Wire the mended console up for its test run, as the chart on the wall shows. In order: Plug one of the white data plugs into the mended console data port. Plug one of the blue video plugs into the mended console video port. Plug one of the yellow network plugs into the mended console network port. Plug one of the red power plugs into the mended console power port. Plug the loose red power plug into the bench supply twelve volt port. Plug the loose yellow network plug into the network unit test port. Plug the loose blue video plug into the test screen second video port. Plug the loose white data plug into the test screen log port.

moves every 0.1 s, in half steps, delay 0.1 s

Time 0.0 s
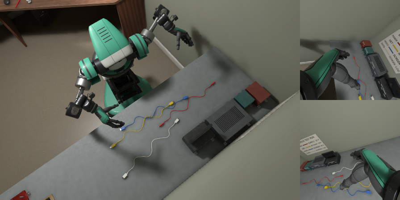C567 R439782345578556527531504405096t515488623i521606624m504606625r487607622l472604602e352827370 L540785462526553419419467452096t515512623i521394624m504394625r487393622l472396602e503805554

hold
Rm500498500
Ri498500500m500481499r500489501l500498501
Ri496500500m500456485r500458494l502476507
Ri495500500m502446462r502437467l506446496
Rm502461457r503451448l507440468
Ri498500500m502484471l504464455
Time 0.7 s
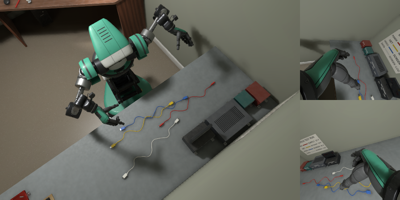C567 R439782345578556527531504405075t515488623i516605624m505551598r489548601l476560605e352827370 L540785462526553419419467452096t515512623i521394624m504394625r487393622l472396602e503805554

Rl501491466
Rm500499494l500501488
Rm500500495r500501495l501500495
R500496502l501501497 L500496502
R498486504l500501497e492484505 L498488502e500490502
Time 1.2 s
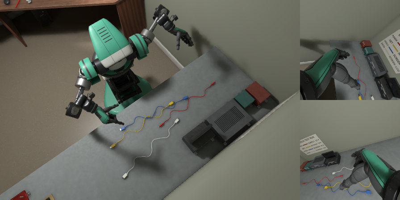C567 R439782345578556527531504405072t515488623i515606624m506543574r490540567l479539561e352827370 L540785462526553419419467452096t515512623i521394624m504394625r487393622l472396602e504805554

R498474504e485470509 L498478504e502478506
R496462504498500498500e483456515 L498466506498500500500e501466508
R498458506e485452517 L498460506e501456510
R498452504e487444517 L498454502e501448508
R500446502e493438516 L498446502e504444504
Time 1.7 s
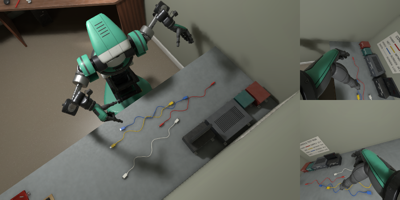C567 R439773347578556527531503405072t515488623i515606624m506543574r490540566l479539560e350819373 L539777463526552419419466452096t515512623i521394624m504394625r487393622l472396602e504799555

R500452500e493444516 L500450500e504448504
R500458500e493450516 L500456500e502452506
R500462500e493454514 L500460500e502454506
R500462500e495454514 L498462500498500498500e502456506
R500460500e495452514 L500460500e504454506
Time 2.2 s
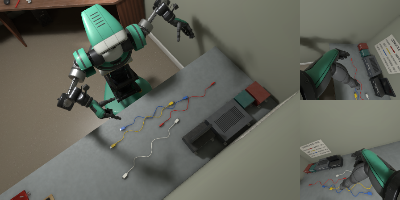C567 R439760347578556527531503405072t515488623i515606624m506543574r490540566l479539560e348802377 L539764463527552419419467452096t515512623i521394624m504394625r487393622l472396602e504783557

R500456500e493448516 L500458500500500500500e504450506
R500454500e493446514 L500454500e502446504
R500460500e495452512 L500458500e502452504
R500462498e497456512 L500460500e504456504
R502458498e497450512 L500458498e504454504
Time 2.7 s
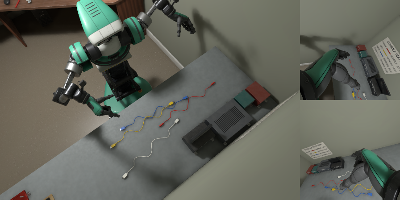C567 R439749347578556527531503405072t515488623i515606624m506543574r490540566l479539560e346789381 L539752463527552419419467452096t515512623i521394624m504394625r487393622l472396602e505770558

R500458500e495450512 L500458500e502452504
R498462500e495454512 L500462500e502454504
R500460500e495452512 L500458500e504454502
R500456498e497448512 L500456498e504452500
R500456498e497448510 L500456498e504452500
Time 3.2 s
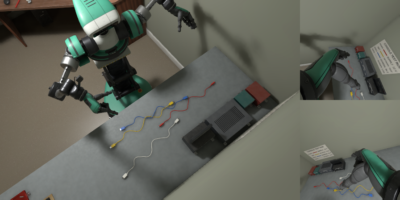C567 R439738346578556527531503405072t515488623i515606624m506543574r490540566l479539560e345776384 L539741463527552419419467452096t515512623i521394624m504394625r487393622l472396602e506758559

R500456498e499448510 L500454498e502452500
R502460500e499452508 L502458500e502456502
R502460498e499454508 L502460500e502456500
R500458498e499452508 L500460500e504456500
R500456500e499448508 L500456498e504452498
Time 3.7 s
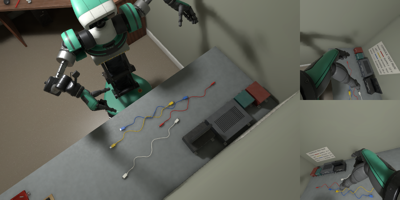C567 R439727346578556527531503405072t515488623i515606624m506543574r490540566l479539560e345764386 L539730463527552419419467452096t515512623i521394624m504394625r487393622l472396602e507746559

R500456500e497448508 L500454498502500500500e504452498
R502460498e497450508 L500456498e504456496
R500466498e498456506 L500464498e506464498
R500472498502500502500e496462506 L500472498e508470501
R500480498e496470506 L502482498e508480499
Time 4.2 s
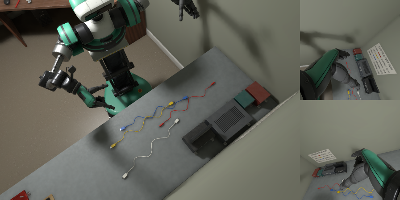C567 R439717346578556527531503405072t515488623i515606624m506543574r490540566l479539560e344752388 L539720462527553419419467452096t515512623i521394624m504394625r487393622l472396602e508735558

Re496484502 Le506494496
hold
hold
hold
hold
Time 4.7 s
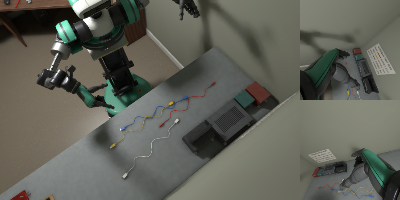C567 R439717345578557528531504405072t515488623i515606624m506543574r490540566l479539560e344750388 L540720462527553419419467452096t515512623i521394624m504394625r487393622l472396602e509734558

R500496502
Le509508493
Le519518483
L500498500e523524480
R502494502504498494500t500505501i500496501 L501504492500502500500e524524478
R504486506513496483500t500510502i500490502 L501518478500508500500e515518483
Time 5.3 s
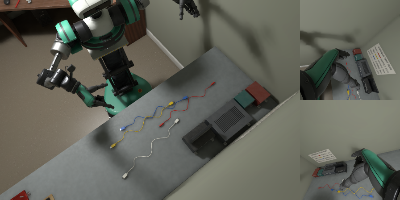C567 R439716345578556528531504405071t515488623i515605624m506543574r490540566l479539560e344750388 L540719462527553419419467452096t515512623i521394624m504394625r487393622l472396602e513739554

R505474514524492470500t500512501i500488501 L503532458502514500500e504504496
R509462521535486458500t500511499i500487495 L502548440502520498500e507508492
R508454525542482449500t500510494i500489491 L501560428502526498500e515520481
R507452520548482443500t500511488i501489484 L496568418502530498500e528540466
R499454514550484441500t501511484i501489487 L488572413500530496500e544582435
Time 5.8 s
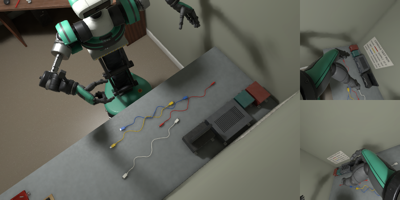C567 R441708350586524544542515410045t515505623i515586620m506543574r490540566l478539560e344756388 L540729450515554417413468463096t515512623i521394624m504394625r487393622l472396602e515742552

R488454505554484442500t501510488i501490493 L478572410498530496500
R472458494556484442500t501510493i500497498 L470572410496530498500
R457456481558484442500t499503498i500496500 L458564411496530496500
R444460472558484442500t500504499 L446560414494530496500
R436468464560484444500t500502500 L436546415490530495500
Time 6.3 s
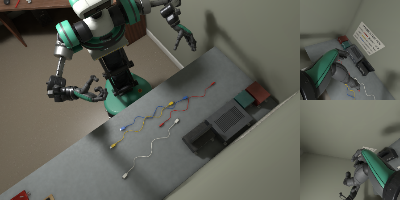C567 R435693350571450549567526430023t516520607i517572608m506543574r490540566l479539560e347774390 L531750425492553416405471491096t515512623i521394624m504394625r487393622l472396602e524765532

R431478455560486446500t500501500i500499499 L427536419490530497500
R423490447560486446500t500503499i501494498m500500499r500500499l500500499 L419522420488530497500
R418504438560486446500t501500500i500499500m500500501r500501500l501500500 L411512426484530497500
R413518430560488450500t501500500m500500501r500500501 L404504431482528497500
R409526430557488452500r500500501 L400500439482524497500e490536439
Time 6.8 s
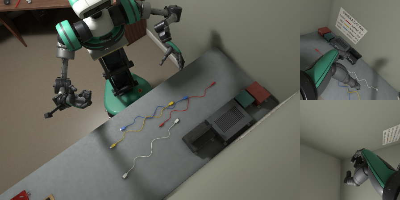C567 R414688335530406515586520453018t517523606i517569607m506543574r490540566l479539559e349788395 L510757404470545416405475520096t515512623i521394624m504394625r487393622l472396602e523778515

R408532432555488452500i500501500 L393500447480522499500e486534441
R412542434553490453500i500501500 L391500453476520498500e480538447
R416550438551490455500 L391502459474518500500e475546450
R420558440549490455500 L392502467472516500500e471546454
R424568445547492457500 L401504477472512502500e467548462
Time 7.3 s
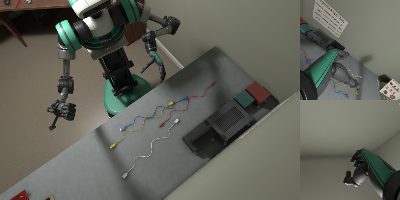C567 R389699316490405469594501467019t517523606i517571608m506543575r490540566l479539560e347798402 L481756391455528415411483542096t515512623i521394624m504394625r487393622l472396602e517788500

R425574449545492459500 L415502486474508502500e466544470
R425578453543492461500 L436500492480506503500
R427582457543494461500 L458500495486504501500
R428584461543494461500 L482500499
R432590465543494461500
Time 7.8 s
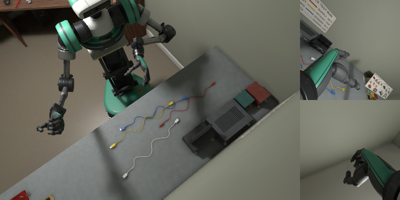C567 R368721302463434435593479469019t517523606i517571608m506543575r490540566l479539560e342805409 L464756388450513414414491549096t515512623i521394624m504394625r487393622l472396602e511796495

R434594471541494461500
R437596478541496461500 L500500500
R437598482541496461500
R439602486541496461500
R442606492539496461500
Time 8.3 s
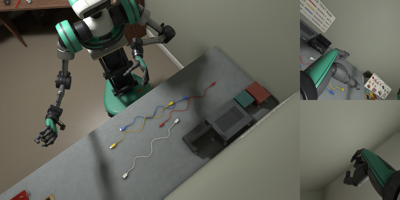C567 R350748295451477416583459462019t517523606i517571608m506543575r490540566l479539560e333809417 L464756388450512414414490549096t515512623i521394624m504394625r487393622l472396602e511796495

R444606500539498461500
R447606506541498461500
R449606515541498459500
R450606523539500459500
R452606529539500459500
